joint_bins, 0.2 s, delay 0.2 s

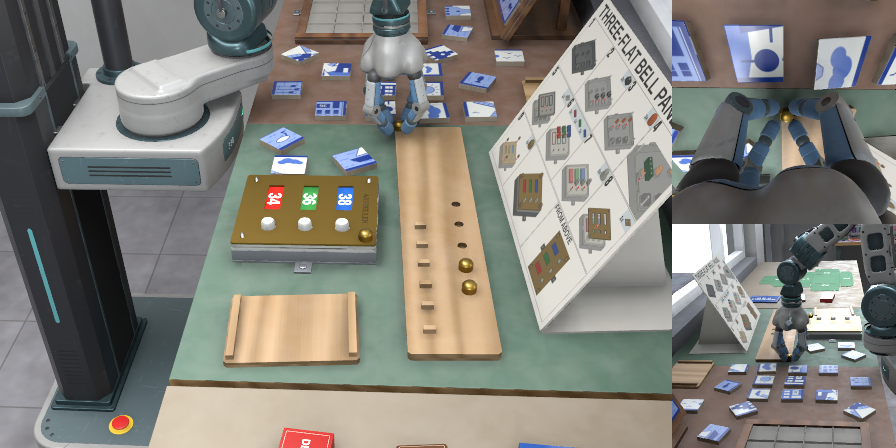R joints -42 55 1 136 3 38 28, 453 33 27, 7 -6 -100, 73 -68 9, 25, tips 0 -21 157, 22 0 157, 0 22 157, -22 0 157. Torso joints 500. Base. Camera 457 -1209 725, -7 80 -59, 100 7 -3

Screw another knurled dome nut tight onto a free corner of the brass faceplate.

128 128 128 128 128 128 128 27 128 131 128 124 128 128 128 124 128 132 128 128 128 128 128 128
